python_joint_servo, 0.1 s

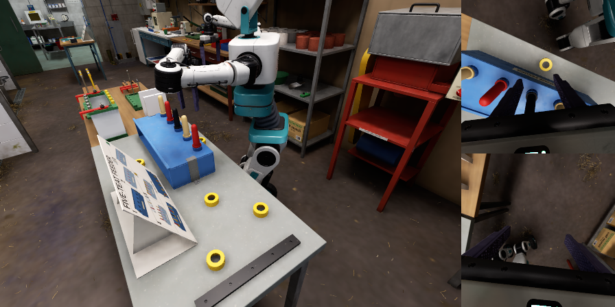R joints 138 75 -121 100 -76 103 53, 400 -439 275, 0 0 -100, -50 -87 0, 128. L joints 100 50 -87 128 -78 93 -24, 339 169 200, 0 -2 -100, -98 22 0, 72. Torso joints 358. Base. Camera -101 1141 643, 20 -79 -57, -98 -21 -4
right.servo_j([2.400, 1.305, -2.112, 1.739, -1.330, 1.796, 0.924])
right.gripper.move(0.128)
left.servo_j([1.742, 0.865, -1.524, 2.231, -1.365, 1.619, -0.417])
left.gripper.move(0.072)
torso.move(0.358)
base.move(0.000, 0.000, 0.000)

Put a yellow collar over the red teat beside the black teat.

left.servo_j([1.656, 0.873, -1.572, 2.322, -1.487, 1.582, -0.522])
